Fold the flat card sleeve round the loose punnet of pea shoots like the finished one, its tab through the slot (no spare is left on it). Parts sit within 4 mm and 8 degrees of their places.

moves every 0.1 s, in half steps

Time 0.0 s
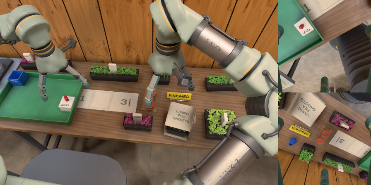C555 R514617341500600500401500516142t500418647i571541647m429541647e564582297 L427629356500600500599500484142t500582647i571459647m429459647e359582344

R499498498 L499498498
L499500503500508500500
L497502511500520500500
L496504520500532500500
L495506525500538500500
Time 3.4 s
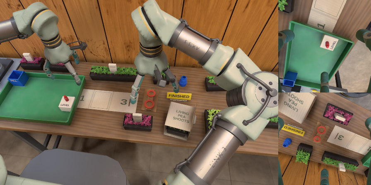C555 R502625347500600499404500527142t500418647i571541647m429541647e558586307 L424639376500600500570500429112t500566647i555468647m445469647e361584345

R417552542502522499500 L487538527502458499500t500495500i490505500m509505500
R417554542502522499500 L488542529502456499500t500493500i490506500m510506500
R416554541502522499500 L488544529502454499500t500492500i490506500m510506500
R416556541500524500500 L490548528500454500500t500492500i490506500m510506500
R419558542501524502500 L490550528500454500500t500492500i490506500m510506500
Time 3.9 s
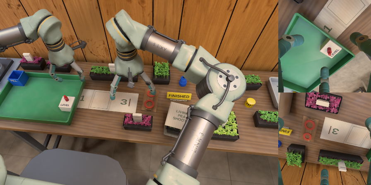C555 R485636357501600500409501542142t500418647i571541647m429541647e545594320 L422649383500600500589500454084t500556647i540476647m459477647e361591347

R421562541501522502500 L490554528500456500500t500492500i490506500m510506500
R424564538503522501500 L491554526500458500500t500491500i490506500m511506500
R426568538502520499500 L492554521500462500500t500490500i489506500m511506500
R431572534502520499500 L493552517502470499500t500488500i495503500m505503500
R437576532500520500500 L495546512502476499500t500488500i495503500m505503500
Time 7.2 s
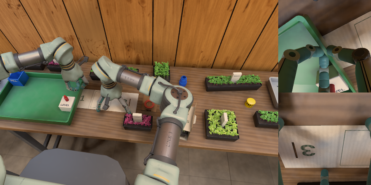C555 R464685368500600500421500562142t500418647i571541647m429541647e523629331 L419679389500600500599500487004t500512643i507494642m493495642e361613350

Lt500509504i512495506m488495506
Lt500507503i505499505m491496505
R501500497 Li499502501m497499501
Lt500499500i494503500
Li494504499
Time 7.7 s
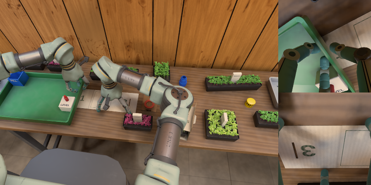C555 R464686368500600500422500562142t500418647i571541647m429541647e523629331 L420680389500600500599500487018t500519647i513492648m484491647e361613350

Li494504499
Li494504499
Li494504499
Li494505499
Lt500491497i489508493m510506496
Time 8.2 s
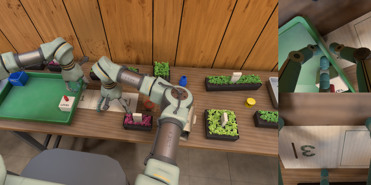C555 R464686368500600500421500562142t500418647i571541647m429541647e523630331 L420679389500600500599500487015t500518647i508494648m485491647e361613350

Lt500483492i480513485m519511489
Lt500478488i473517477m526515482
Li477516480m521512485
hold
R501498497 L505492496t500485491
L503490497
L505486496
R501500497 L505482496
L505478496
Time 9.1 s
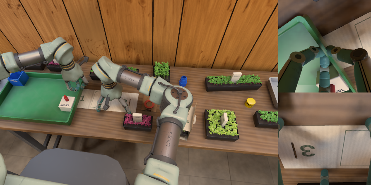C555 R464686368500600500421500562142t500418647i571541647m429541647e523630330 L419680389500600500599500487000t500510644i503496645m492496643e361613350

L505476496
L505476496t500484491
hold
L505478496
Lt500483490m519511486
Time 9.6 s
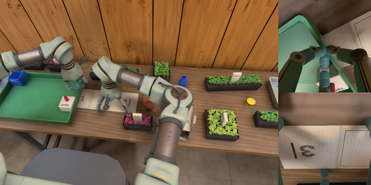C555 R464686368500600500421500562142t500418647i571541647m429541647e523630330 L419679389500600500599500487000t500511645i503496645m493496643e361612350

Li477516480
hold
R503498495500498500500 Lt500476484i469520470m527516477
R503498495500496500500 Lt500475482i468521466m528517474
R502500493500492500500 Lt500474482i467521466m529517474
R502498493500486500500 Lm529517473
R504498492500484500500
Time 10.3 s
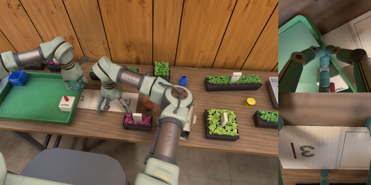C555 R464686368500600500420500560142t500418647i571541647m429541646e524630330 L419679389500600500599500487000t500510645i503496646m493496643e361612350

R504498492500482500500 Li467521465
R505498494500482500500
R505498494500482500500
R505498494500486500500m502500501
hold
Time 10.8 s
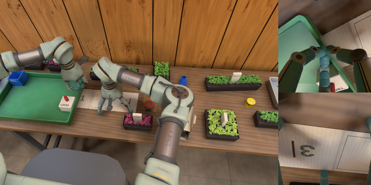C555 R464686367501600500413501549142t500418646i571541647m427541646e524628330 L419679389500600500599500487000t500510645i503496646m493496643e361612350

Rm503500501
hold
R501500496501498502500m504500501
hold
R501500496501500502500
R499500498501508502500m504499501 L505480496
R497500499501518502500 L505478496
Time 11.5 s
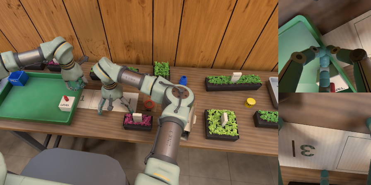C555 R464686367500600500413500549142t500417646i571541647m428542646e524628330 L419679389500600500599500487000t500510645i503496646m493496643e361612350

R498500501500524500500m504499502 L505476496
R497500499500524500500t500502501 L505474496
R499498498500520500500 L505472496
R501498497501514502500 L505470496
Rm501497501 L505468496
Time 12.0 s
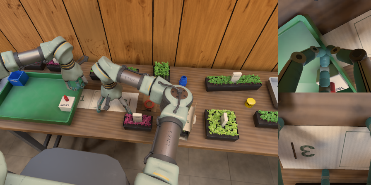C555 R464686368500600500420500560142t500418647i571541646m431542647e524629331 L419679389499600499599501487000t500510645i503497646m493496643e361612350

L505466496
Rm500497500
R502498493500502500500m500497500
Rm499498500
Lt500479485
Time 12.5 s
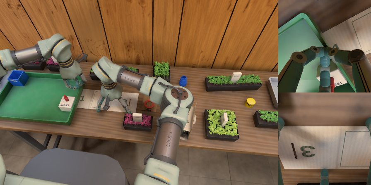C555 R464686368500600500421500561142t500419647i571541647m430540647e524630330 L419675389500600500599500487000t500505642i502497645m493497643e361610350

L503498501500498500500
R501500502t500499499 Lt500505504i501501501m498497504
Lt500503504m499498504
Lm500499503
Rm500501500 Lt500498501m503501501
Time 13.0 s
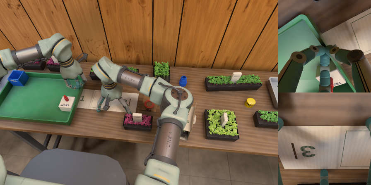C555 R464686368500600500421500562142t500418646i571541646m429540647e523630330 L420675389500600500599500488001t500509646i505496648m491496647e361610350

R501498497 Lt500496500m505502500
Lt500496498i493505496m506503497
Lt500484491i479513484m521511485
Lt500474482i467520469m533518470
Lt500470478i463522461m536520464
Lt500472478i464521462m535520465
Lt500474479i465521463m534520465
Li466520463m533520465
Rt500503501i498499500m502500500 Lt500476480i467520464m532519466
R501488497t500511501i491495500m509495500 L501490497t500481485i472516473m526516475
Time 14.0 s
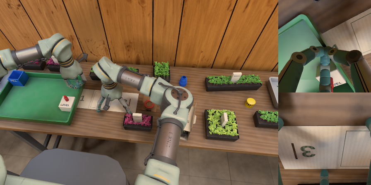C555 R464686368500600500421500562142t500418646i571541646m429541647e524630330 L420675389500600500599500488000t500505645i503496646m494498646e361610350

R501472497t500513501i489494500m510494500 L501478497t500487490i479512482m519512483
R501456497t500511500i490494500m505497500 L503466497t500493495i487508490m511508491
R501446497t500507500i490495500m495503500 L506456494t500500499i496503497m503503497
R504440499500498500500t500505500i490494500 L512450490t500507501i504497501m494497501
R509436501501494502500t500504500i490494500 L518448484t500505501i503498501m497499501
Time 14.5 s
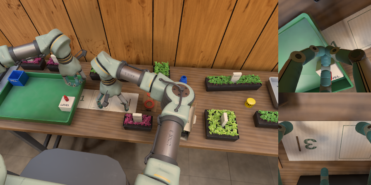C555 R464679368500600500421500562123t500433647i555532647m432539647e524625331 L421669389500600500599500488000t500509645i505497646m491498645e361606350

R518440505501488502500t500505500i490494500 L524448482t500504501
R525450507501482504500t500506500i490494500 L527454479t500502501i500500501m499499501
R532464509501480504500t500507500i490494500 L529460478m501500501
R535474510501478504500i490494498 L527468479t500500501i499501500m502500501
R535482510501478504500t500504500i490494494 L522474483t500502500i499501498m501499499
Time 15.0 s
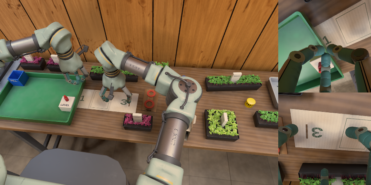C555 R469669370498600500415498552107t500442647i541523646m431540647e528618330 L426660385500600500599500488006t500514646i506495647m489497647e364601350

R533488511501478504500t500504500i490494490 L519480486t500489494i483510488m516508489
R533494511501478504500t500505500i489494488 L512486490t500478486i471517474m528515476
R533496513501478504500t500505499i491495491 Lt500473481i467519466m533517468
R535498510501478504500t500505500i497498495 L503494495t500480486i472516473m528513475
R535498510501478504500t500505499i497499498 Lt500486491i479512481m521509483
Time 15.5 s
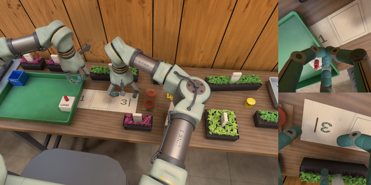C555 R476668373495600500408495538092t500449647i526515633m431540647e533617328 L428658384500600500599500488000t500508643i502498644m493500643e366599350

R533502511503478503500t500506500 Lt500493496i486509489m514505491
R533506511503478503500t500508498 Lt500499499i494504495m506501496
R533514511503476503500t500511492 Lt500505502i502500500m498497501
R530522510503478503500t500511489
R528530508503480503500t500512488 L499498498
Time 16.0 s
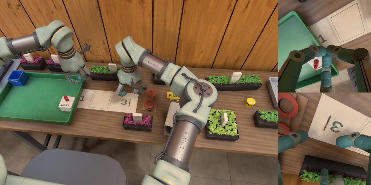C555 R482671375492600501403492523082t500462640i525515633m431540647e538617326 L428658383500600500599500488002t500513644i505498645m490499644e366599350

R521538506501484504500t500513494i494496497m511494504 Lt500494497i491506494m509504495
R514542504501488502500t500497504i500499500m500500499 Lt500482489i478513481m522512482
R506540500t500497502m506497499 Lt500474482i470517468m530517470
R502536499t500500498m505497498 Lt500479486i474514475m525513477
R501528497503498501500i502501501m508496499 Lt500486492i482511484m518508486
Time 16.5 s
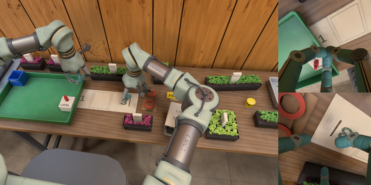C555 R485679377491600501402491515073t500467636i524514632m437536647e539622325 L428658383500600500599500488000t500509643i502500642m493502641e366599350

R499528498m509495499 Lt500493496i489507492m511504493
R499532498t500497500m509495499 Lt500499499i497503497m503500498
R499534498t500500501m509494500 Lt500505502i504499502m496496503
R499534496t500495506m511494500
R499528498t500492507m511494500 Lm497497502
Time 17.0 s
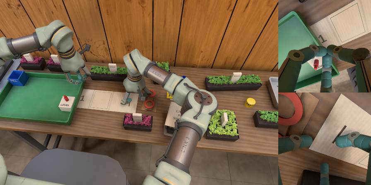C555 R485686377490599502402490514062t500469635i525514633m451528647e539627324 L428658383500600500599500488004t500514644i505499644m490499644e366599350

R499522498m510494500 Lt500494497i492505495m508504495
R501518496497500499500m511494498 Lt500481489i477512482m523512483
Rt500497502m511494496 Lt500473482i469517469m532517471
Rm511494495 Lt500479486i474514475m526512478
Rm512493490 Lt500486492i481511484m518508487
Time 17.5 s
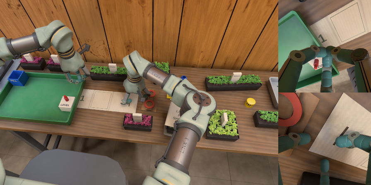C555 R485687377491600502401491514054t500466638i525514633m463522643e539627324 L428658383500600500599500488000t500510643i503500642m493501641e366599350

Rt500499501i498499499m511493493 Lt500493495i488507491m511504493
Rt500510496i487493493m516490496 Lt500499499i496503497m503500499
Rt500519490i479488485m524486491 Lt500505502i503499502m496496503
Rt500523486i477487482m526485485
Rt500496500i510506506m495503497 Lt500503501
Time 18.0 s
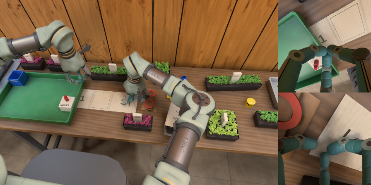C555 R486689377492600501401491515012t500479631i508504621m489506631e538628324 L428658384500600500599500488004t500514644i505499644m490499644e366599350

Rt500490504m485509502 Lt500493497i491505494m509504495
Rt500487505i518511511 Lt500481489i478512481m523512482
Rt500490503i510506504m492505502 Lt500473482i469517469m532517470
Rt500492502 Lt500479487i474514476m525513478
Lt500486491i481510484m518508486
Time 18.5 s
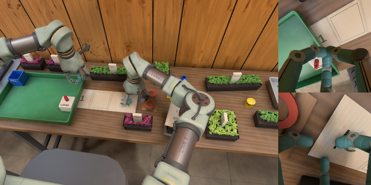C555 R484689377491600501401491514042t500470633i524514632m475514632e538628324 L428658383500600500599500488000t500510643i503500642m493501641e366599350

Rt500496501 Lt500493496i488506492m511504493
Lt500499499i496502498m503500499
Rt500498501 Lt500505502i503498503m496496503
Rt500499501 Li503498502
hold
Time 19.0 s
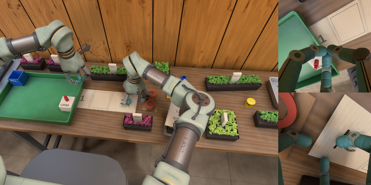C555 R485689377491600501401491514044t500468633i525515632m475514633e538628324 L428658383500600500599500488004t500514644i505499644m490498644e366599350

Rt500500501 Lt500493497i491505494m509504495
Lt500481489i477513481m523512482
Rt500500501 Lt500473482i469517468m532517470
Rt500500501 Lt500480486i474514475m526513477
Rt500500501 Lt500487492i481511484m519508486
Rt500501501 Lt500493496i488507491m511504493
Lt500500499i496503497m504500498
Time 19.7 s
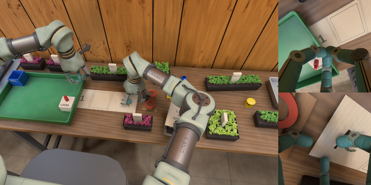C555 R485689377491600501401491514043t500470633i525515632m475514633e538628324 L428658383500600500599500488000t500510642i503500642m493501642e366599350

Lt500505502i503499502m496496503
Lt500505502i503499502
hold
Lt500493497i491505494m509504495
Rt500501500 Lt500481489i477512481m523512482
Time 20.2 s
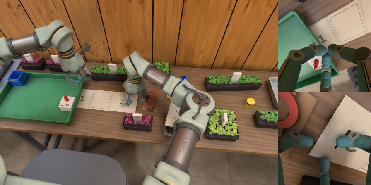C555 R485689377491600501401491514042t500471633i525515632m475514633e538628324 L428658383500600500599500488004t500514644i505499644m490498644e366599350

Lt500473482i469517469m532517470
Lt500479487i475514476m526513478
Lt500486492i481511484m518508486
Lt500493496i488507491m511504493
Lt500499499i496502497m503500498
Lt500505502i503497502m496496503
Lt500505502
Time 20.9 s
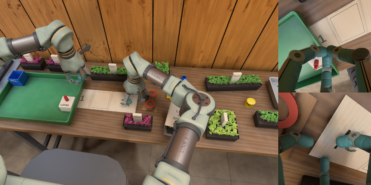C555 R485689377491600501401491514042t500471633i525515632m475514633e538628324 L428658383500600500599500488001t500512643i504499643m491500643e366599350

hold
Lt500495498i493504496m507503496
Rt500499500 Lt500482490i479512483m522511484
Lt500472482i469518469m532517470
Lt500479486i473515475m527513477
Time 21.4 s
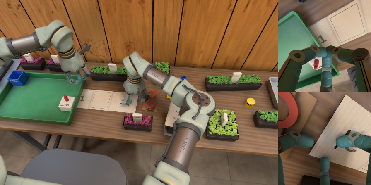C555 R485689377491600501401491514042t500471632i525515632m475514633e538628324 L428658383500600500599500488000t500510643i503500642m492501642e366599350

Lt500486491i480511483m520509485
Lt500493496i488508491m513505492
Lt500499499i495504497m505500498
Rt500500501 Lt500505502i504499502m497496502
Lt500505502m497496502
hold
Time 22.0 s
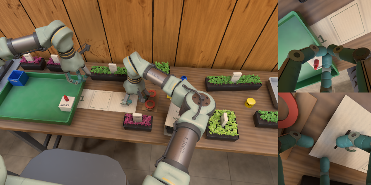C555 R485689377491600501401491514042t500471633i525515632m475514633e538628324 L428658383500600500599500488005t500515644i506499644m490498644e366599350

Lt500495498i493504496m507503497
Rt500499501 Lt500482490i479512483m522511484
Lt500472482i469517469m532517471
Lt500478486i473514475m527513477
Lt500486491i480511483m519509485
Rt500499501 Lt500492495i487508490m512505492
Lt500499499i495504497m504501498
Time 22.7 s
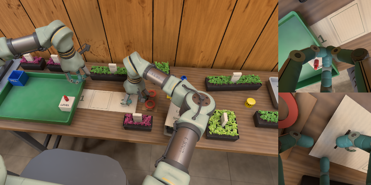C555 R485689377491600501401491514042t500471633i525515632m475514633e538628324 L428658383500600500599500488000t500510643i503500642m493501642e366599350

Lt500505502i503499502m496496503
hold
hold
Lt500495497i493504495m507503495
Lt500482490i479511483m522511484
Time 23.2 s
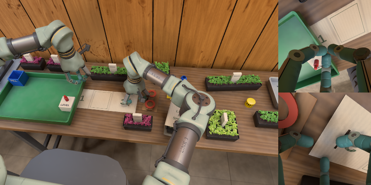C555 R485689377491600501401491514042t500471633i525515632m475514633e538628324 L428658383500600500599500488004t500514644i505500644m490498644e366599350

Lt500473482i469517469m532517470
Lt500478486i473514475m527513477
Lt500486491i480511483m519509485
Rt500499501 Lt500492495i487507490m512505492
Lt500499499i495503497m504501498
Lt500505502i503499502m496496503
hold
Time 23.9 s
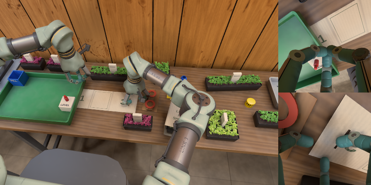C555 R485689377491600501401491514042t500471633i525515632m475514633e538628324 L428658383500600500599500488001t500513643i504500643m492500643e366599350

hold
Lt500494498i493504496m507503496
Lt500482490i479511483m522511484
Lt500473482i469517469m532517470
Lt500478486i473515475m527513477
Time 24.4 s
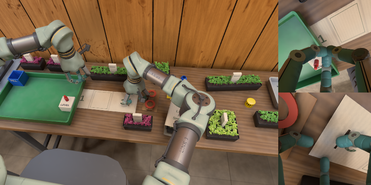C555 R485689377491600501401491514042t500471633i525515632m475514633e538628324 L428658383500600500599500488000t500510643i504501642m494501642e366599350

Lt500485491i479511483m519509485
Lt500492495i486506490m512505492
Lt500498499i493502497m504501498
Lt500505502i502497502m496496503
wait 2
Lt500492496i490505493m509505494
Lt500480488i477513480m523513481
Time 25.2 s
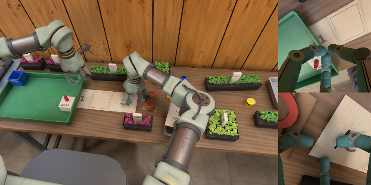C555 R485689377491600501401491514042t500471633i525515632m475514633e538628324 L428658383500600500599500488003t500514644i504499644m490498644e366599350

Lt500473482i470517469m531517470
Lt500481487i475514476m524512478
Lt500488492i482510485m517508487
Lt500494496i490506492m510504493
Lt500501500i498502498m502499499
Lt500505502i504499502m496496503
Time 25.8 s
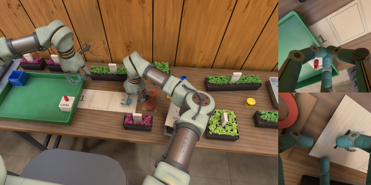C555 R485689377491600501401491514042t500471633i525515632m475514633e538628324 L428658383500600500599500488000t500511642i503499642m492501642e366599350

Lt500505502i504499502
Lm497497502
Lt500492497i490505494m510504494
Lt500480489i476513481m524512482
Lt500473482i469517469m532516471
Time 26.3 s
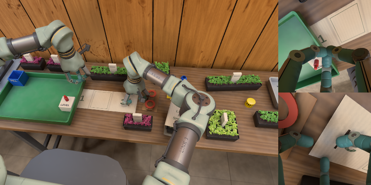C555 R485689377491600501401491514042t500471633i525515632m475514633e538628324 L428658383500600500599500488000t500510643i503500642m493501641e366599350

Lt500480487i475514477m525512479
Lt500487492i482510485m518508487
Lt500494496i489507492m510504494
Lt500500499i497502498m502500499
Lt500505502i503499502m496496503
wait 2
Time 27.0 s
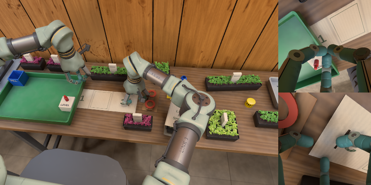C555 R485689377491600501401491514042t500471633i525515632m475514633e538628324 L428658383500600500599500488005t500515644i506499644m489498644e366599350

R499494496 Lt500494498i493504496m507503496
R499486496 Lt500497499i497501498m504501498
R499482496t500499501 Lt500508501i510493502m492494501
R499480498 Lt500520503i524485504m480487504
Rt500501499 Lt500521502i526484503m478486503
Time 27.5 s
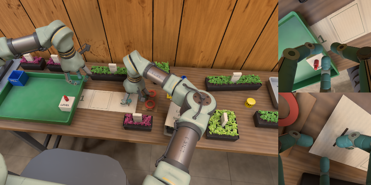C555 R485687377491600501401491514042t500470634i525515632m475514633e539627324 L428658383500600500599500488027t500525646i517492646m480492646e366599350

Lt500514501i519488502m485490502
R499500498 Li509494500
R501508497 Lt500501500
R501514497 Li500499500m500499500
R501514497 Li499500500
